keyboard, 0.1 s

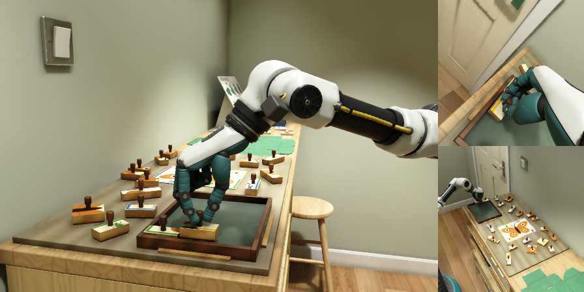R -24 209 544, -3 100 -3, -100 -3 -3, 2, tips 15 38 124, 25 57 126, 6 54 125, -10 43 56, -22 42 51. Base. Camera 277, 0 19 98, 100 -1 0

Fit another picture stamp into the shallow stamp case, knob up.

> a1 f3 s1 x2
